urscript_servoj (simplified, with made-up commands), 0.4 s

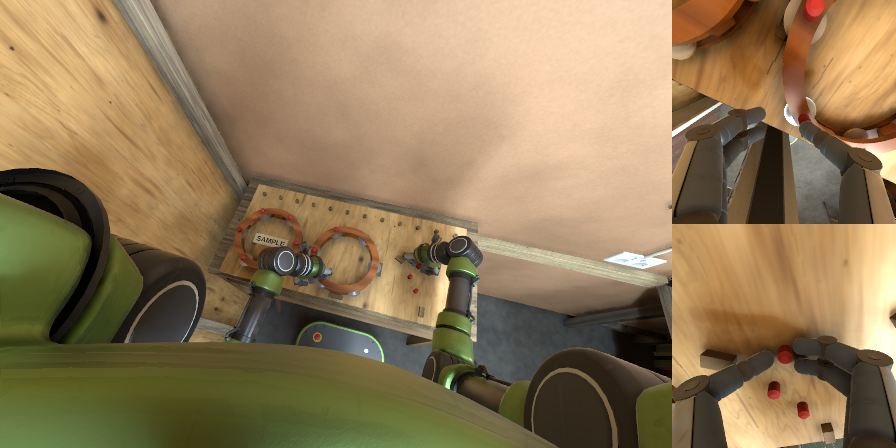R joints 8 -3 86 40 -83 87, 440 -203 19, 0 0 -100, -18 -98 0, 19, tips 0 -19 130, 12 17 131, -12 17 131. L joints -3 -31 119 39 -70 109, 292 141 85, 2 -2 -100, 41 -91 2, 37, tips 0 25 143, 12 -28 146, -12 -28 146. Torso joints 817. Base. Camera 89 13 942, 43 11 -89, 24 -97 0
right: servoj([0.1437, -0.0545, 1.4989, 0.7009, -1.4525, 1.5168])
right: rq_move(217)
right: set_thumb([0.000, -0.019, 0.130])
right: set_index([0.012, 0.017, 0.131])
right: set_middle([-0.012, 0.017, 0.131])
left: servoj([-0.0550, -0.5393, 2.0705, 0.6723, -1.2273, 1.9085])
left: rq_move(181)
left: set_thumb([0.000, 0.025, 0.143])
left: set_index([0.012, -0.028, 0.146])
left: set_middle([-0.012, -0.028, 0.146])
set_torso([0.817])
set_base([0.000, 0.000, 0.0000])

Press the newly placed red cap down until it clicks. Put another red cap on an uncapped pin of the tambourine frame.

right: servoj([0.1424, -0.0531, 1.4962, 0.7004, -1.4493, 1.5162])
right: rq_move(237)
right: set_thumb([0.000, -0.014, 0.130])
right: set_index([0.012, 0.012, 0.131])
right: set_middle([-0.012, 0.012, 0.131])
left: servoj([-0.0657, -0.5325, 2.0362, 0.6517, -1.2119, 1.9129])
left: rq_move(171)
left: set_thumb([0.000, 0.030, 0.146])
set_torso([0.815])
